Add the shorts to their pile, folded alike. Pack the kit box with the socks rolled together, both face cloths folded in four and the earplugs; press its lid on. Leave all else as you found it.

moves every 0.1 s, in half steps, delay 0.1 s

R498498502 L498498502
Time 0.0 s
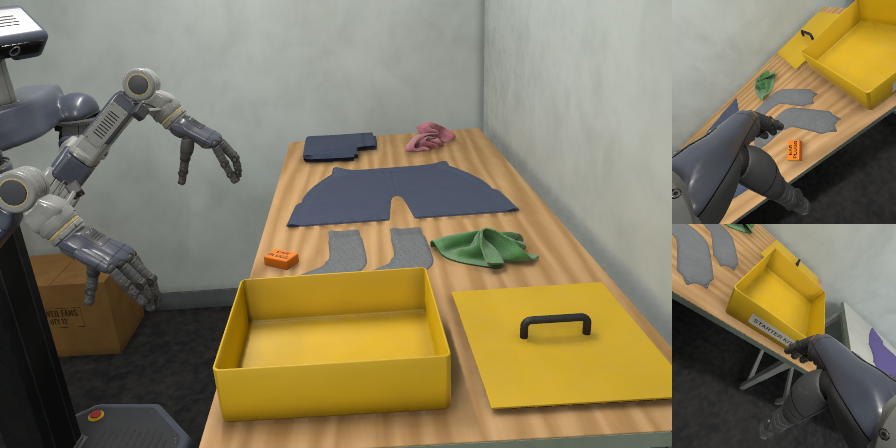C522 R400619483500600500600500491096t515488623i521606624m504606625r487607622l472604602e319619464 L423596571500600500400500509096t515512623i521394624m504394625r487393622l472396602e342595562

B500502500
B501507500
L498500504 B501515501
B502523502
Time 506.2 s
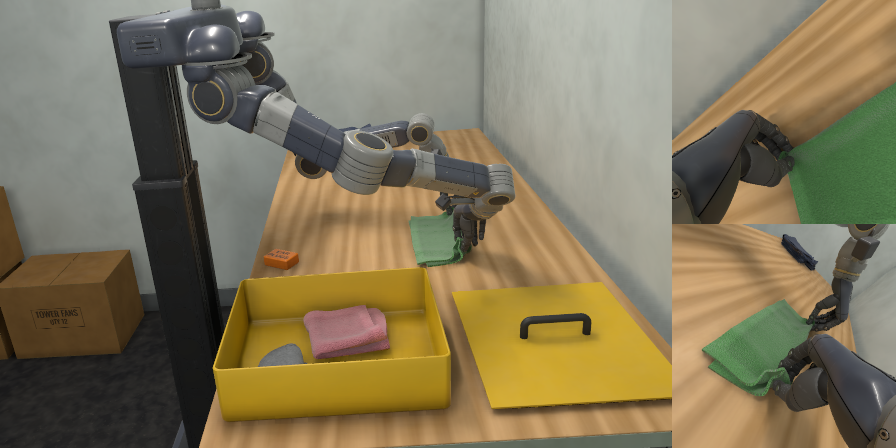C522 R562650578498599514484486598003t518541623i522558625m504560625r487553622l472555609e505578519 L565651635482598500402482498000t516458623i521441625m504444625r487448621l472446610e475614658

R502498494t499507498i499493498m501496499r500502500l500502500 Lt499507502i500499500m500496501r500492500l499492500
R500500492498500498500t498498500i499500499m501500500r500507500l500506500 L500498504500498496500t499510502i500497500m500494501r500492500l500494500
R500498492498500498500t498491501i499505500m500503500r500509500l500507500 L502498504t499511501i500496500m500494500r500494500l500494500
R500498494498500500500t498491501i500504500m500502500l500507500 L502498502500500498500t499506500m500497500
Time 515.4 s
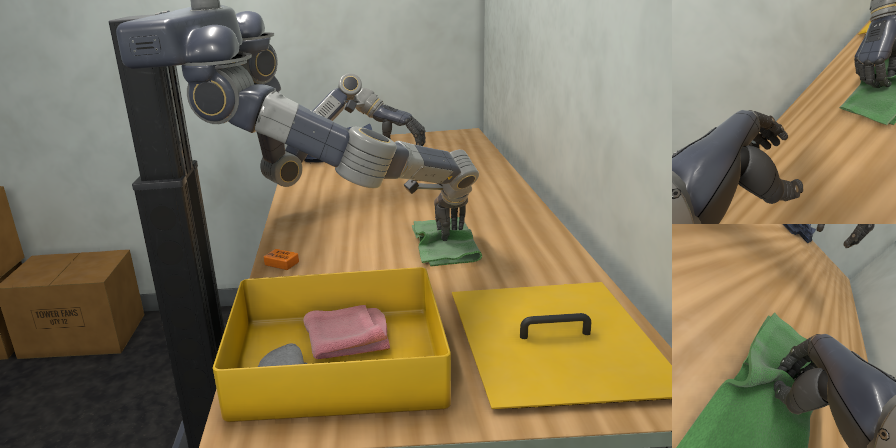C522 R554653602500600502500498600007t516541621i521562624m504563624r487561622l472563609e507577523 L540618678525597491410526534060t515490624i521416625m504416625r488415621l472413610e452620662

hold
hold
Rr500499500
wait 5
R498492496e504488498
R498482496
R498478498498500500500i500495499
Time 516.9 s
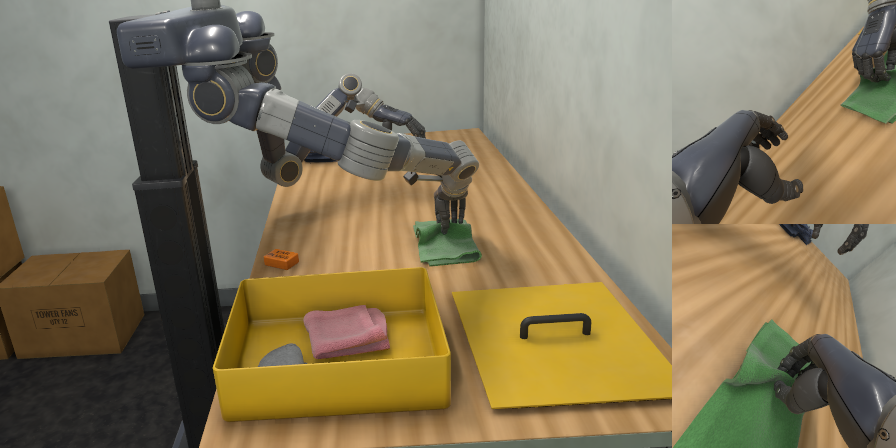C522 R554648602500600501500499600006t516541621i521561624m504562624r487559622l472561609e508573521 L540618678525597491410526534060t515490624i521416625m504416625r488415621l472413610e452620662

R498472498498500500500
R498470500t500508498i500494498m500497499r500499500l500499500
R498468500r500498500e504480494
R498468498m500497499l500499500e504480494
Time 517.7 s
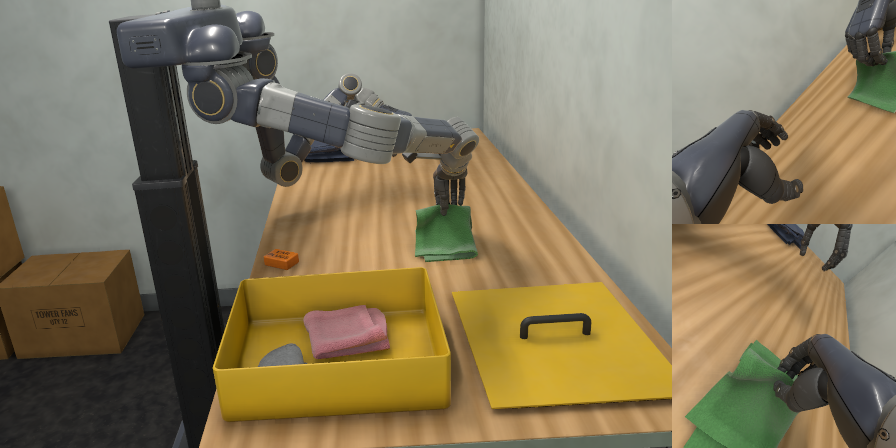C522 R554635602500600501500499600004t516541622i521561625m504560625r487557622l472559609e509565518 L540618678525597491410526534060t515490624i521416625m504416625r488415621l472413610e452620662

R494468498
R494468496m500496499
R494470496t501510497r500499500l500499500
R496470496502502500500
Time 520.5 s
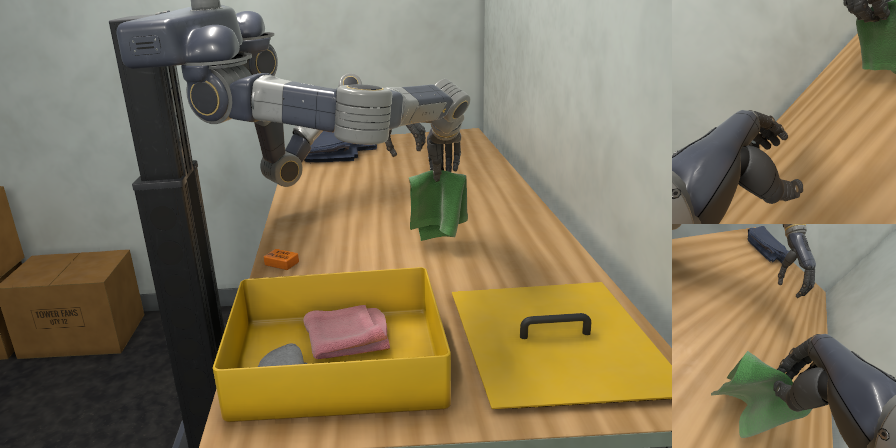C522 R550613599500600506506494600004t516541623i521560625m504559625r487554622l472556609e506554507 L540618678525597491410526534060t515490624i521416625m504416625r488415621l472413610e452620662

hold
hold
hold
hold
hold
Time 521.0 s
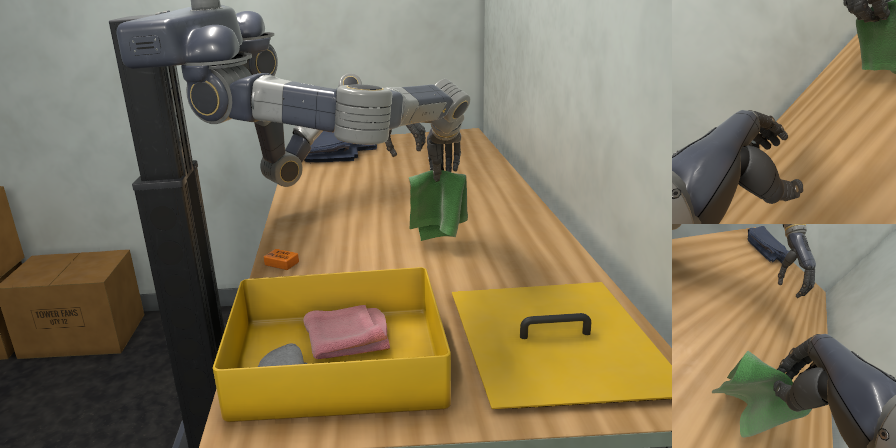C522 R550613599500600506506494600004t516541623i521560625m504559625r487554622l472556609e506554507 L540618678525597491410526534060t515490624i521416625m504416625r488415621l472413610e452620662

hold
hold
R494508502498498500500
R492518502494498500500
R492524504492496500500
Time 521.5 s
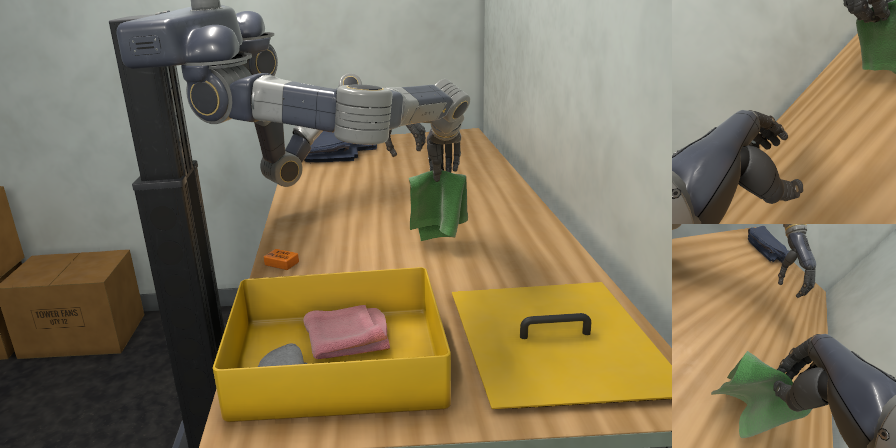C522 R550614599500600506505494600004t516541623i521560625m504559625r487554622l472556609e506554508 L540618678525597491410526534060t515490624i521416625m504416625r488415621l472413610e452620662

R492524508490496501500
R493524510490496501500
R493522510490494499500
R493520512490496499500e511494523
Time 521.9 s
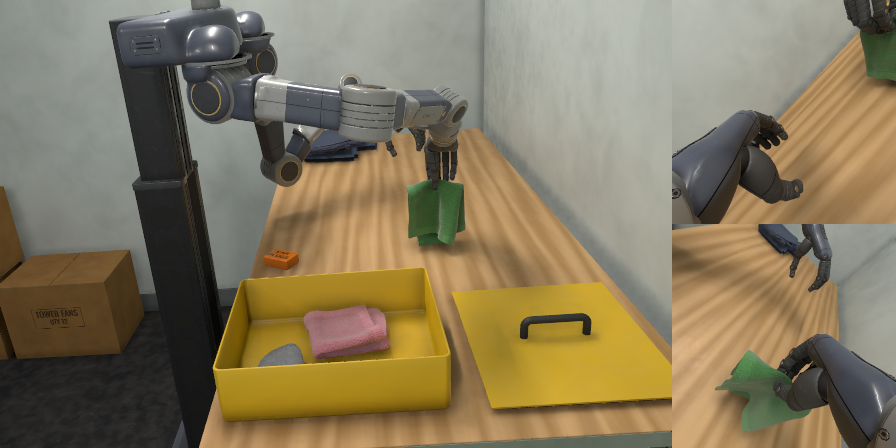C522 R548619600500600499502501600004t516541623i521560625m504559625r487554622l472556609e508554512 L540618678525597491410526534060t515490624i521416625m504416625r488415621l472413610e452620662

R493520516492498500500e514494529
R495518520492498500500
R493520524492498498500
R494520526492496498500
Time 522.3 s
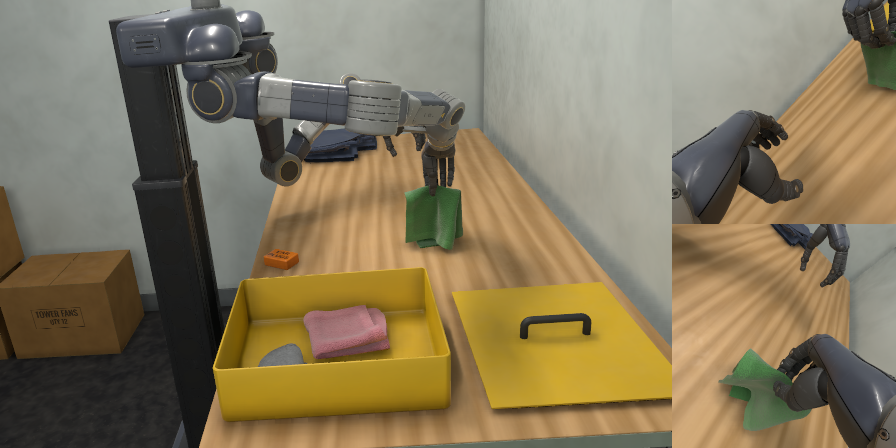C522 R548624604500600492500508600004t516540623i521560625m504559625r487554622l472556609e511553518 L540618678525597491410526534060t515490624i521416625m504416625r488415621l472413610e452620662

R496518528492496500500
R496518528490498501500
R494520526492498498500
R493520524492498498500
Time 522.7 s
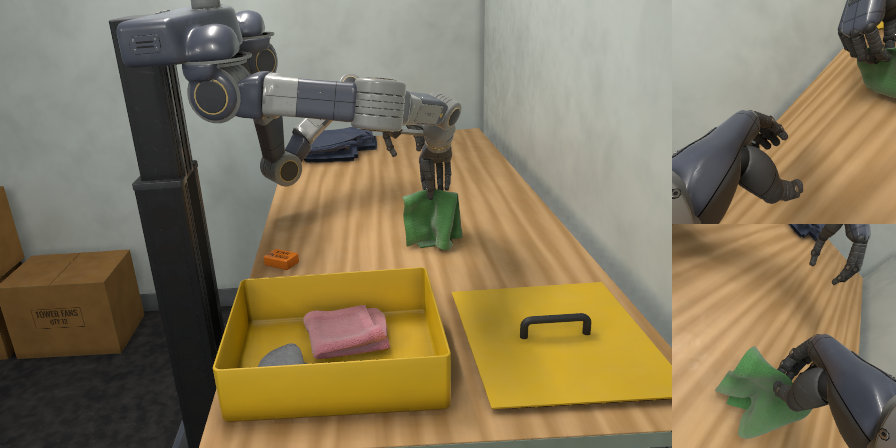C522 R547629610500599485498515599004t516540623i521560625m504559625r487554622l472556609e514554526 L540618678525597491410526534060t515490624i521416625m504416625r488415621l472413610e452620662

R495522524492498498500e508502542
R496522526494498500500e506502542
R496520526494498500500
R495520524494498498500
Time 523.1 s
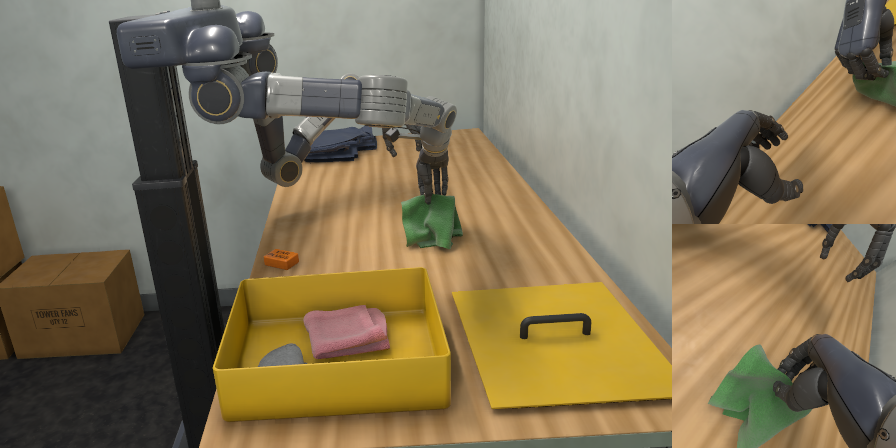C522 R546634615501598479496521598004t516540623i521559625m504559625r487554622l472556609e516555535 L540618678525597491410526534060t515490624i521416625m504416625r488415621l472413610e452620662

R495522524492498498500
R495520524492498498500
R495518524494498498500
R495518524494498500500
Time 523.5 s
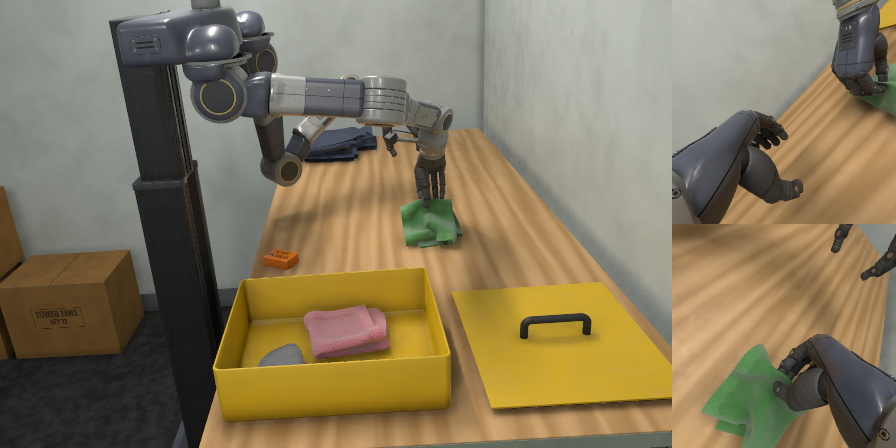C522 R546639621501596474495526596004t516540623i521559625m504559625r487554622l472556609e516557544 L540618678525597491410526534060t515490624i521416625m504416625r488415621l472413610e452620662

R495518524494498500500
R495516524494500498500
R497516522494500498500
R497516522496498498500
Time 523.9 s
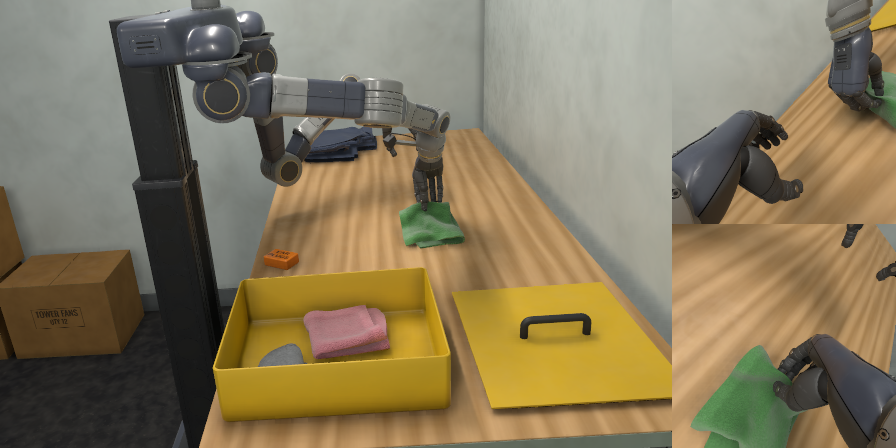C522 R545643627502595469494531595004t516540623i521559625m504559625r487554622l472556609e515559553 L540618678525597491410526534060t515490624i521416625m504416625r488415621l472413610e452620662

R497514522496498498500
R497512522496500498500
R495512520496500500500
R495512520494498500500
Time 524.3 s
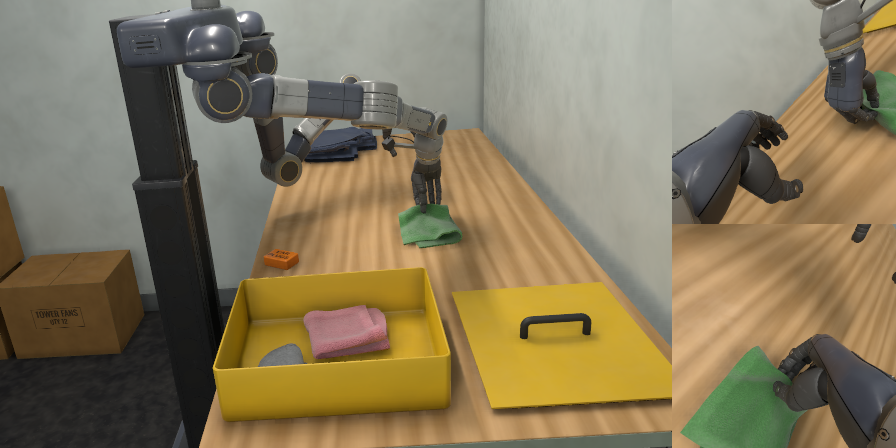C522 R545646632503594466493535594004t516540623i521559625m504558625r487554622l472556609e513562562 L540618678525597491410526534060t515490624i521416625m504416625r488415621l472413610e452620662

R497510518
R497504510498500498500
hold
hold
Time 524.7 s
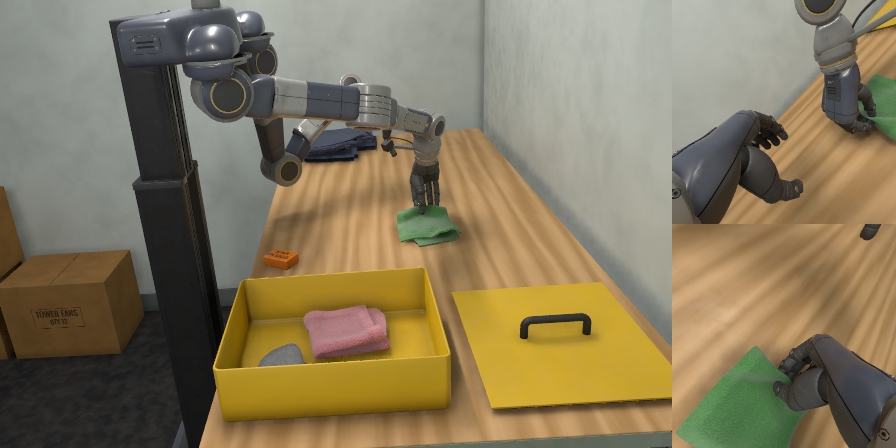C522 R545649636503593463493538592004t516540623i521559625m504558625r487554622l472556609e511564569 L540618678525597491410526534060t515490624i521416625m504416625r488415621l472413610e452620662

hold
hold
hold
R498500496
hold
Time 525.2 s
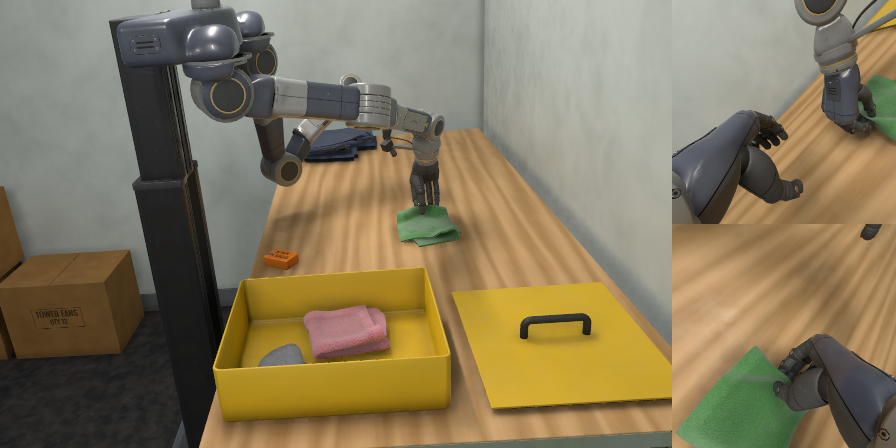C522 R545649636503593463493538592004t516540623i521559625m504558625r487554622l472556609e511564569 L540618678525597491410526534060t515490624i521416625m504416625r488415621l472413610e452620662

hold
hold
R496498500502500502500
R496498502506500502500t500510497i500493498
R496498504508500500500t500506498i500495498m500498499r500502500l500501500
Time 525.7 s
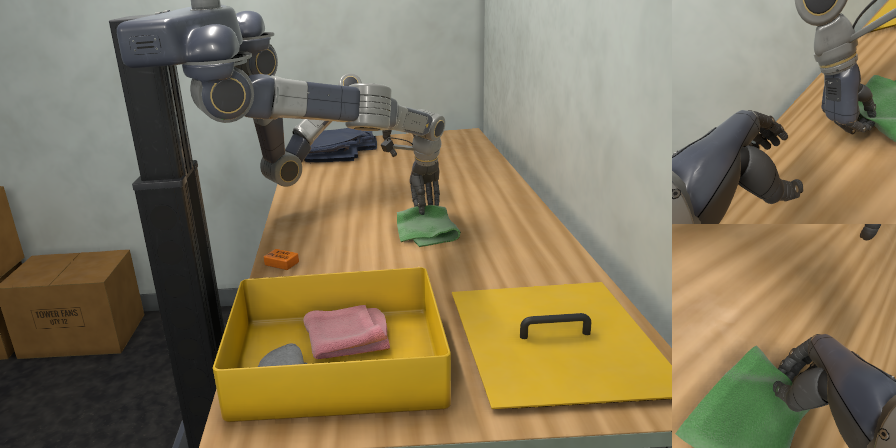C522 R545649636502593464493536593004t516540623i521559625m504558625r487554622l472556609e511564569 L540618678525597491410526534060t515490624i521416625m504416625r488415621l472413610e452620662

R498498504508500500500t499497500i500500499m500502500r500506500l500506500e502498494
R498498504506500500500t499490501i500504500m500505500r500509500l500508500
R498498504506500500500m500504500l500507500
R496498504508500502500t499488501i500508501m500507501r500508500l500508500
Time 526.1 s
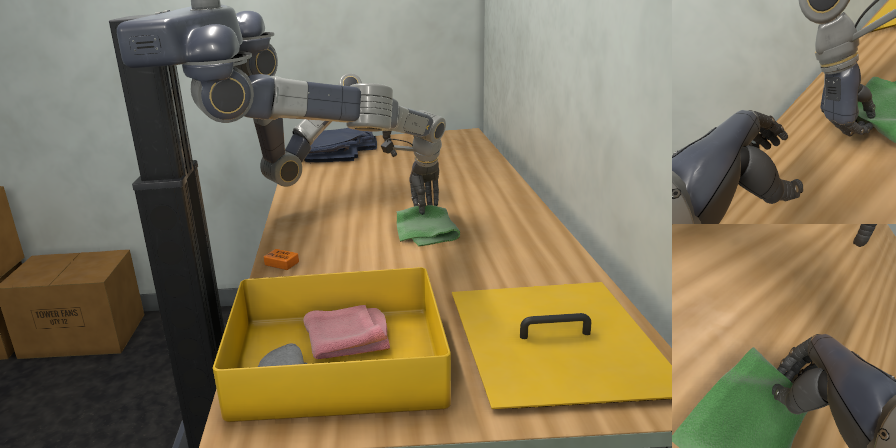C522 R545649637503595468493532595013t515534624i521562625m504562625r487561622l472563609e511564567 L540618678525597491410526534060t515490624i521416625m504416625r488415621l472413610e452620662

R496498502508500502500t500495500i500504500m500504500r500504500l501505500
R498498502508500500500t500494500i500506500m500506500r500506500l501507500
R498496504508500500500t500498500i500502500m500503500l500504500
R498494506510500501500t500495500i500505500m500505500r500506500l500505500
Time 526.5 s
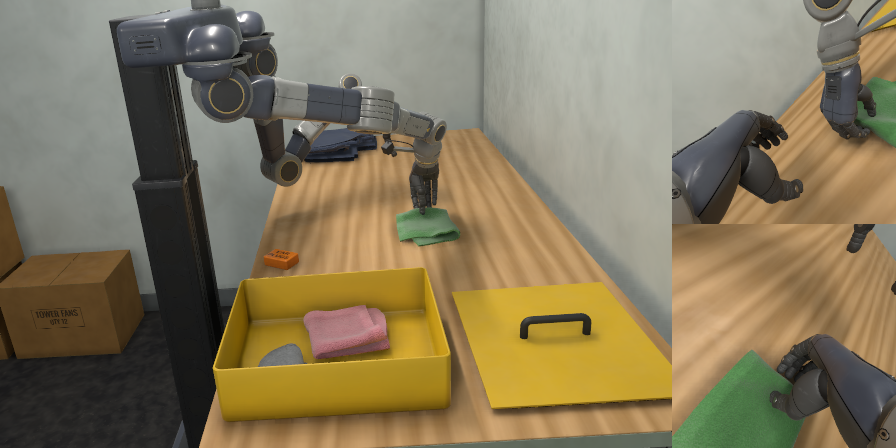C522 R544649638502597474493526596028t515526624i521568625m504568625r487568622l473571609e512565565 L540618678525597491410526534060t515490624i521416625m504416625r488415621l472413610e452620662

R496494504510500501500
R496496504510500499500t500495500i500505500m500505500r500505500l500505500
R498496504510500499500
R498496504508500502500t500495500i500505500m500505500r500504500l500505500
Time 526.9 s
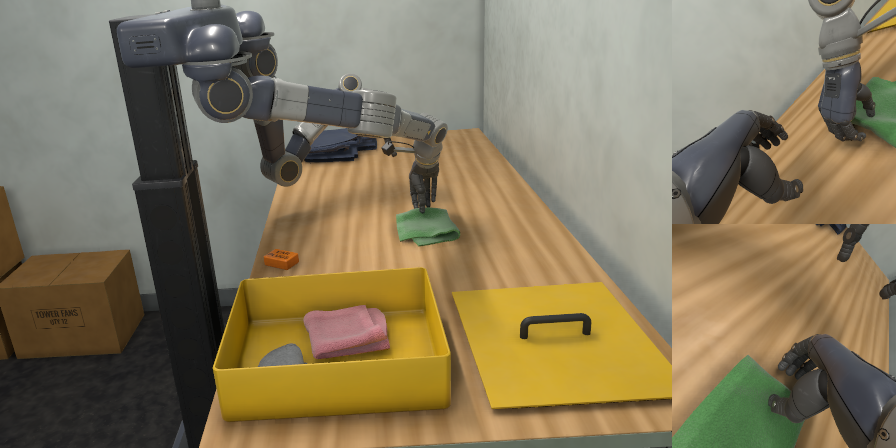C522 R544648640502598481492519598038t515521624i521573625m504574625r487574622l472576610e512566562 L540618678525597491410526534060t515490624i521416625m504416625r488415621l472413610e452620662

R498494502508500502500m500503500
R496488492508502500500
R495482480508504500500
R494480474508506500500
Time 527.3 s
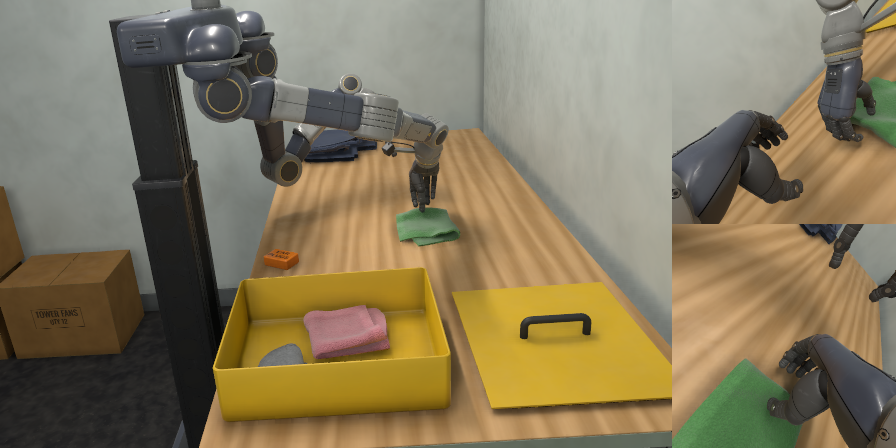C522 R544646640501599487493513599045t515517624i521577625m504577625r487577622l472580610e512567558 L540618678525597491410526534060t515490624i521416625m504416625r488415621l472413610e452620662

R492480474508506500500e507490453
R493482476508506500500e508488461
R493482476508506502500
R493480476508504502500
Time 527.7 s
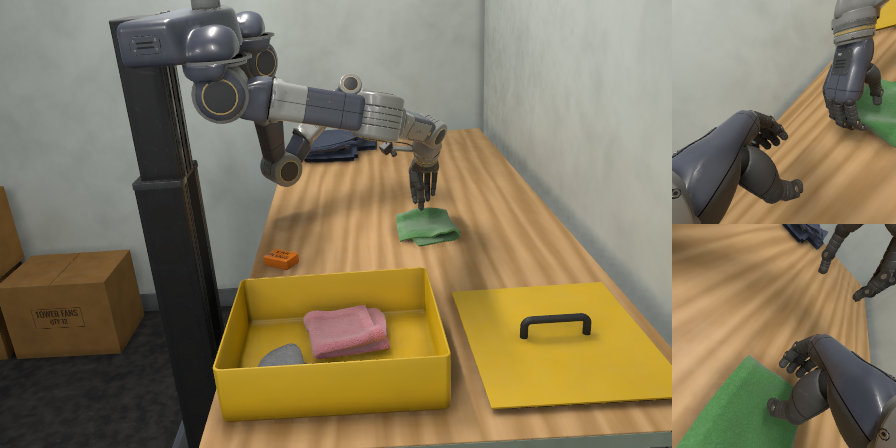C522 R543642635501600493498507600046t515517624i521578625m504577625r487577622l472580610e514565548 L540618678525597491410526534060t515490624i521416625m504416625r488415621l472413610e452620662

R493480476508504500500
R495480476508506500500
R494480474506506500500
R495480476506506500500
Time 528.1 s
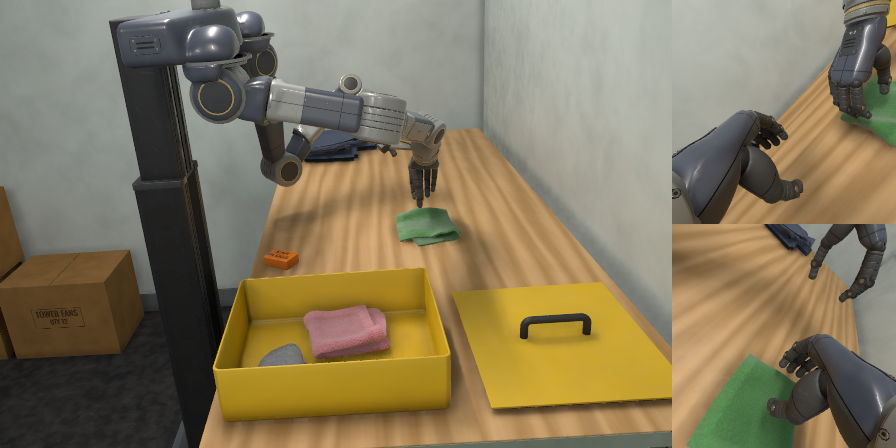C522 R542638631500600499502501600046t515517624i521578625m504577625r487577622l472580610e514563538 L540618678525597491410526534060t515490624i521416625m504416625r488415621l472413610e452620662

R493482478508504502500
R495488486
hold
hold
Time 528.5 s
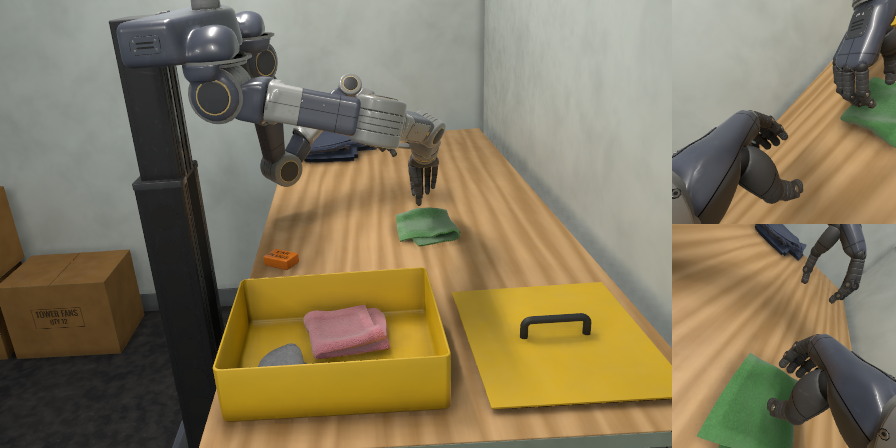C522 R541635627500600504504496600046t515517624i521578625m504577625r487577622l472580610e513563531 L540618678525597491410526534060t515490624i521416625m504416625r488415621l472413610e452620662

R498500500
hold
hold
R499496480500508498500
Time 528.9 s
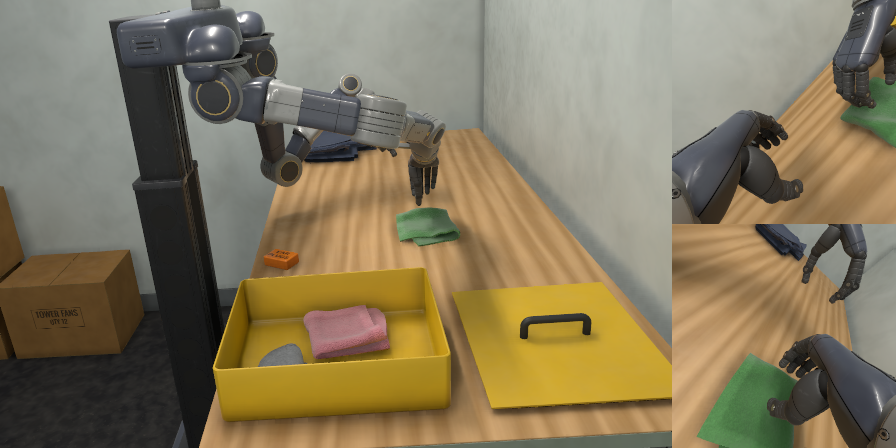C522 R541636628500600503504497600046t515517624i521578625m504577625r487577622l472580610e514563531 L540618678525597491410526534060t515490624i521416625m504416625r488415621l472413610e452620662

R502492464500516498500e496478464
R506490458502520500500e496474462
R504492458502520500500
R503492456502520500500
